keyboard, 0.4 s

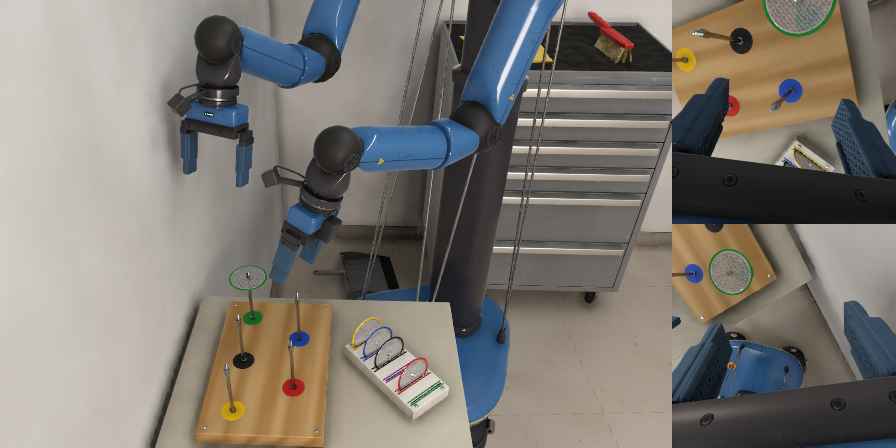R -210 546 907, -10 97 -20, -93 -2 38, 94. L -72 662 795, -33 94 -9, 46 24 85, 86. Camera 843, 0 59 81, 100 0 0

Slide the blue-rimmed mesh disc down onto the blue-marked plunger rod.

L> d49 f1 s17 k10 e4 l13
